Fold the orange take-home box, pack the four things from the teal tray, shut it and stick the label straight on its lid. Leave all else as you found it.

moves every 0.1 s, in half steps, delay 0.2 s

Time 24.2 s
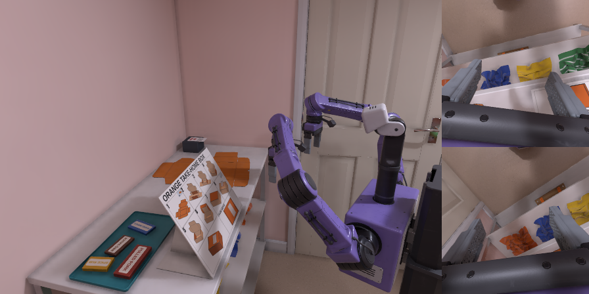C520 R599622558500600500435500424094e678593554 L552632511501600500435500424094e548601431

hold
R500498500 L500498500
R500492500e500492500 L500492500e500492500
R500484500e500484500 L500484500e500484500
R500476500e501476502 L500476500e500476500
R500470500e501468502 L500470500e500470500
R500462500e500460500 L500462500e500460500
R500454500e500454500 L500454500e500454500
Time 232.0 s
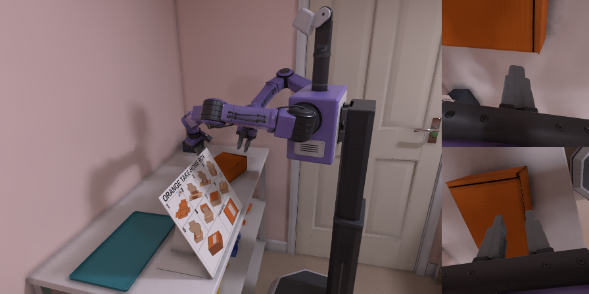C520 R522635604476596514582528450030e586550652 L466635591510593536427531439000e490559497

L514456493493542513500
L515456494490540512500
R500500500 L515456494490540512500e506482506
L518456495490540512500e506484506
L517456493491540514500e506482506
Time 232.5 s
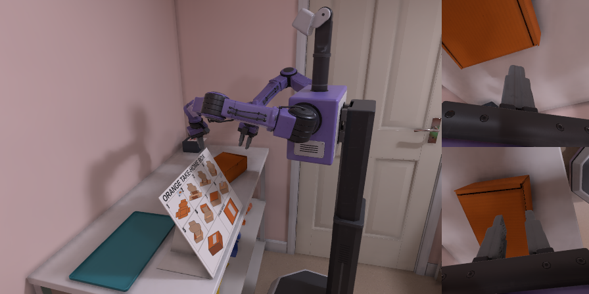C520 R523633607477596515582527450030e592549654 L470624589510596526408519465000e491553498

L517454493491540514500
L514456493490540512500
L515454494490540512500
L515456494490540512500
L515454494491542514500
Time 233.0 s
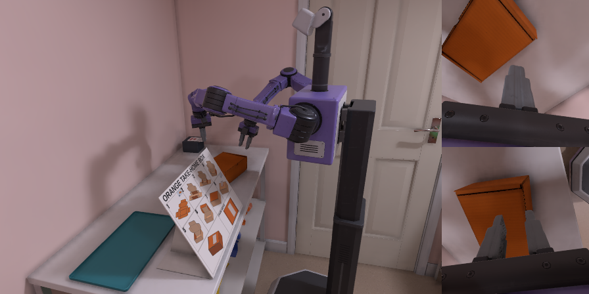C520 R523633607477596515582527450030e592549654 L473614588507598516400508496000e493548499

L515456494491542514500
L515454494492540511500e507484505
L515456494492540511500e506486506
L513456495492538511500e507484505
L512462496492534511500e509482504
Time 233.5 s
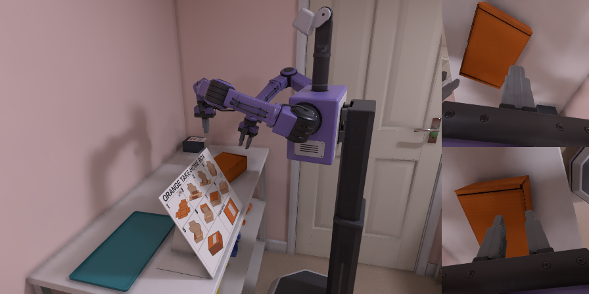C520 R524633607477596515582527450030e592549654 L477603586501600509404498529000e495543500

L510470497494526510500e507486505
L505482497497516506500
L502492499
hold
hold
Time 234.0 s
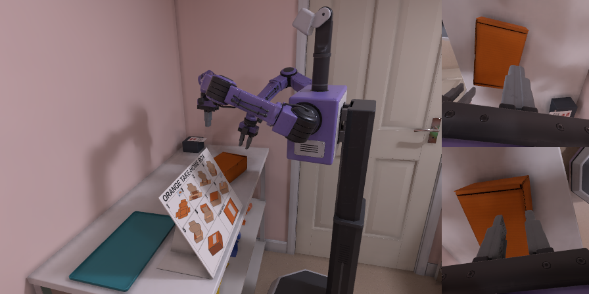C520 R524633607477596515582527450030e592549654 L479596586495600505413493550000e496540501

R499500498 L500500500
R498502496494504501500
R496508488484512499500
R490512481470524500500
R481516472459534499500e502512504
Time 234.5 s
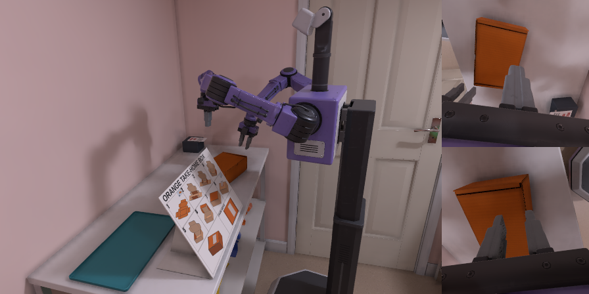C520 R523633607477596513581526448030e592549654 L479596586495600504413493550000e497540501

R469514467446544501500e505512504
R454508463437554501500e506514506
R434496469428564504500e509522509
R414484482421574510500e512524510
R395472506417584514500e517526511
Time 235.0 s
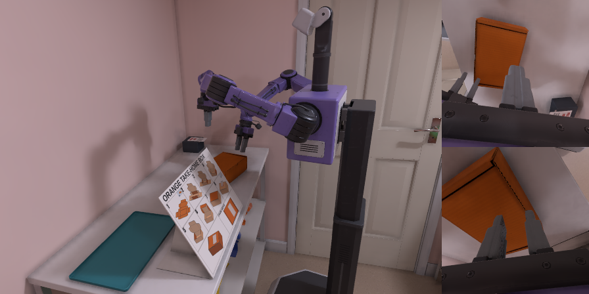C520 R516636599476596483558500419030e592552656 L479596586495600504413493550000e496540501

R377460538415592518500e520528512
R368452576415600523500e519528510
R367446620419604527500e519530510
R379448661423606530500e519532510
R401450697429606533500
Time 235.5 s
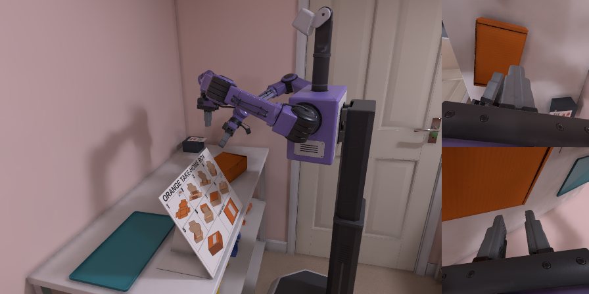C520 R490628606441567456499444417030e595558658 L479596586495600504413493550000e497540501

R428460724439606534500
R461468734446602535500
R490476729454596533500
R516484713462586531500
R532492689471576527500
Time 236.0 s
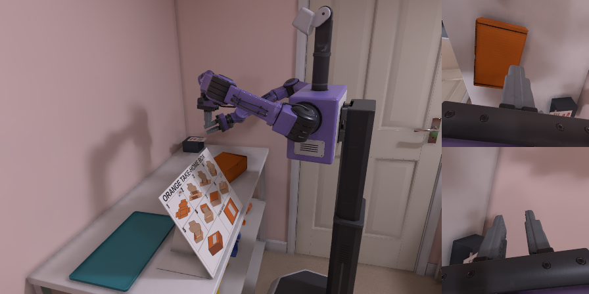C520 R471618654405532497470408473030e599565660 L479596586495600504413493550000e496539501

R541496655480562522500
R539498617486548516500
R530498577490532512500
R516500539494518506500
hold
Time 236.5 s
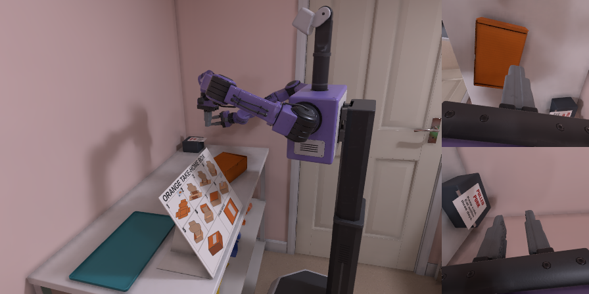C520 R478617691410518540483402505030e602568660 L479596586495600504413493550000e496539501

hold
hold
hold
hold
R500502500e497500499 L500504500e501508502
R500512500e497512499 L500514500e501518502
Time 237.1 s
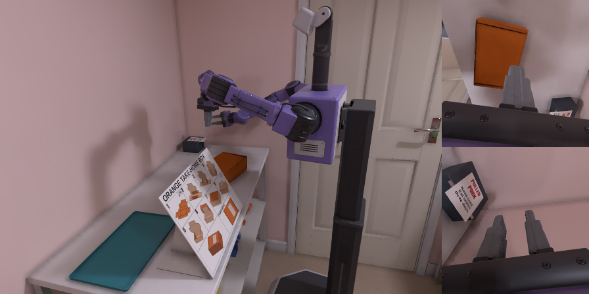C520 R480617694412518544484402508030e602568660 L479596586495600504413493550000e496539501

R500528500e500528500 L500530500e501532502
R500546500e500544500 L500544500e500544500
R500558500e497554499 L500558500e498552501
R500562500e497556499 L500560500e498554501
R500558500e497554499 L499558498e498552501
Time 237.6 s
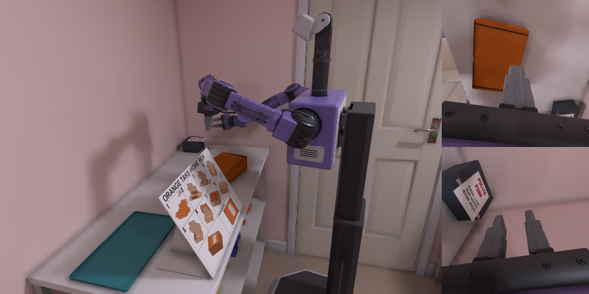C520 R480623694412518544484402508030e602573660 L479602586495600504413493550000e496545501

R500552500e500552500 L499552498e500550500
R499548498e500552500 L500550500e500550500
R499546498e500550500 L502546499e500550500
R502550499e500550500 L502550499e500552500
R502552499e500550500 L500550500e500552500
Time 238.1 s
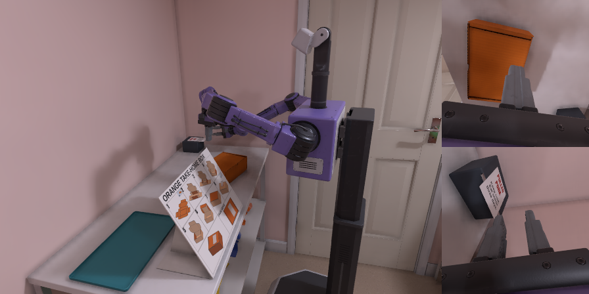C520 R479636694412518544484402508030e601586660 L479615586495600504413493550000e496557501

R500552500e500552500 L500552500e501552502
R500544500e500550500 L500546500e501550502
R500534500e503542501 L500534500e503544501
L500516500
hold
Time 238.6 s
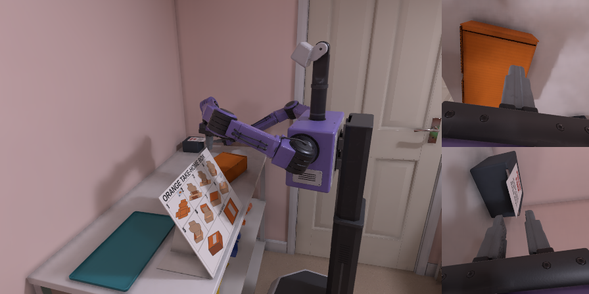C520 R480648694412518544484402508030e601598660 L479627586495600504413493550000e496569501

hold
hold
hold
hold
R471506509
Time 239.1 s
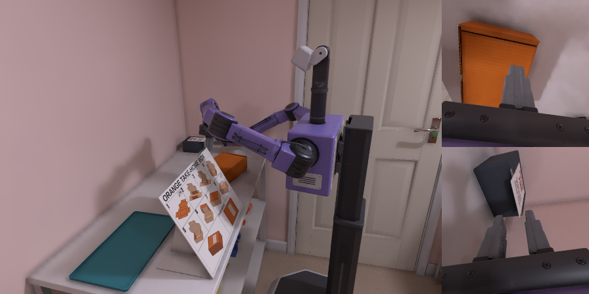C520 R480649694412518544484402508030e602600660 L479628586495600504413493550000e497572501

R444510514501498502500
R433512515
R442510515
R453504514
R463500511
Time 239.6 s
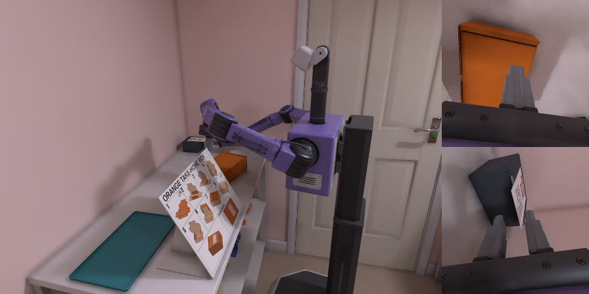C520 R470651697412517544485401508030e594603658 L479628586495600504413493550000e497572501

R476498506 L502500499
hold
hold
R500500500500500500484
hold
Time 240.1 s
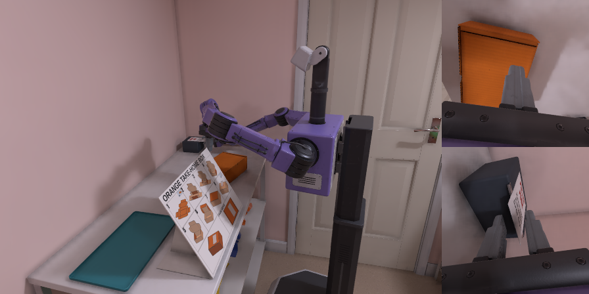C520 R464651699412517544485401508030e586606655 L479628586495600504413493550000e497572501

hold
hold
R500500500500500500486
hold
R502512499
hold
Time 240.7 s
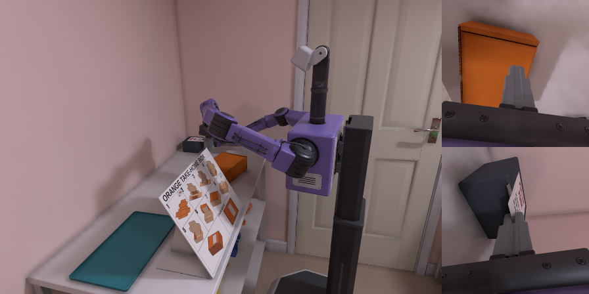C520 R464649699411516544486401507001e586605655 L479628586495600504413493550000e496572501

R502510499498500496500
R504504498
R508496498
R520476494
R531452490
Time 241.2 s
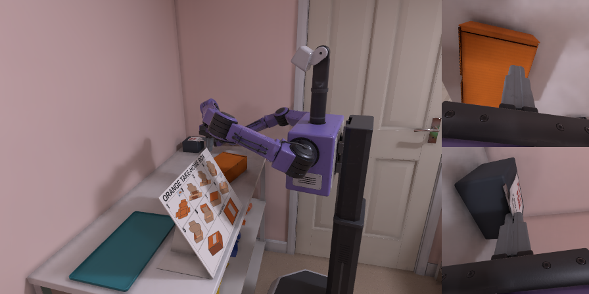C520 R464649699412515544486401506000e586605655 L479628585495600504413493550000e497572501

R541432487
R543430487
R529454491
hold
R500498500
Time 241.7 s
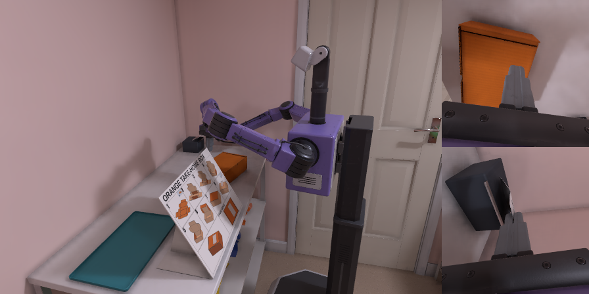C520 R471639697412517544485401507000e595596658 L479628586495600504413493550000e497572501

hold
R500498500
hold
hold
R505494463500498500500
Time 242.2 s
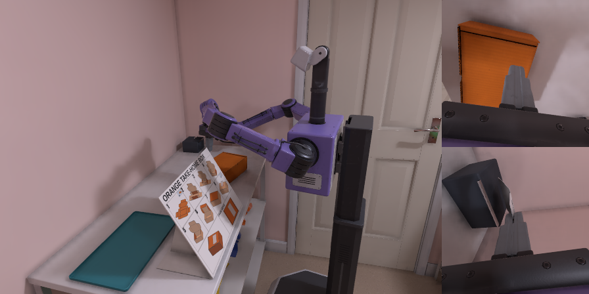C520 R472637696412517544485401507000e597594659 L479628586495600504413493550000e497572501

R513488425500496500500
R521484394500496500500
R523484386500496500500
R524486383500496500500e519482501
R524488383500494500500
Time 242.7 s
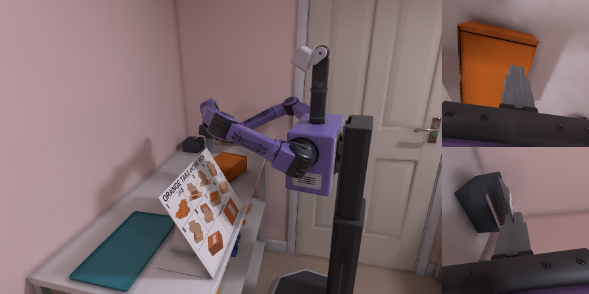C520 R474635685411517542485401507000e600591659 L479628586495600504413494550000e496572501

R526492382500494500500
R530492382
R532492381500500500500
R534494385500506500500
R535498386500512500500
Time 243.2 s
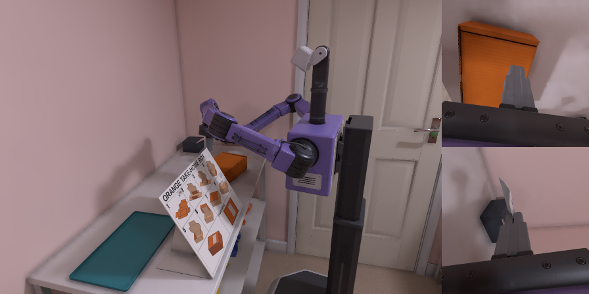C520 R480633661409517539484401507000e603586659 L479628586495600504413494550000e497572501

R537500390500518500500
R539502389500520500500
R541502390500522500500
R543504389500522500500e398470436
R546506390500522500500
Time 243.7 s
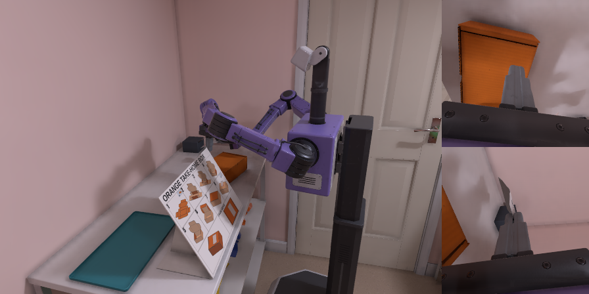C520 R489632632413517547485401508000e591580654 L479628586495600504413493550000e497572501

R547510392500520500500
R546508394502520499500
R543508405502520499500
R535506420500516500500
R523504449500510500500
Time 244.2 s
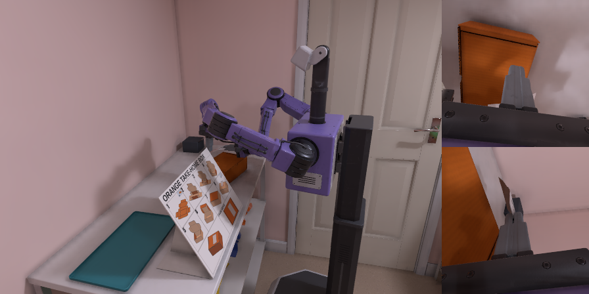C520 R499633607422517560486401510000e569573635 L479628586495600504413494550000e496572501

hold
hold
hold
hold
R499510498
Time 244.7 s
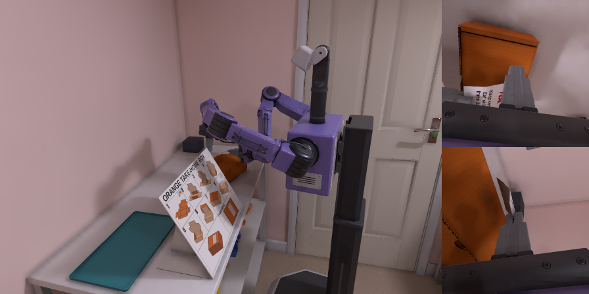C520 R504634596427517566487401511000e560570622 L479628586495600504413493550000e496572501

R500520500 L502502504
R500528500 L509512522499502498500
R502532499 L520524546496504497500
R504534498 L528536569496504497500
R506532499 L533544580496504497500e527536585
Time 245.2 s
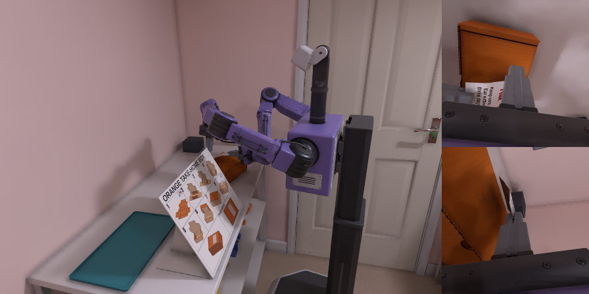C520 R504637596427517566487401511000e559572621 L479629587495600504414494550000e497572502

R507528496 L534556577497504499500e528546583
R508526494 L530564566497504499500
R506520494 L521562543500502500500
R504516498 L512552523
L505536509
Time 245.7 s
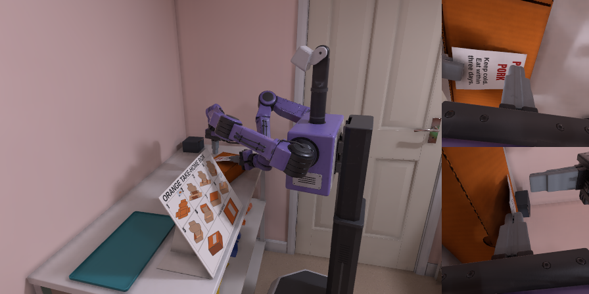C520 R505644595427517566487401511000e556576618 L486640603498600501415498553000e503581520

L501526502
L500520500
L500518500
L500512500
R502500499498500501514
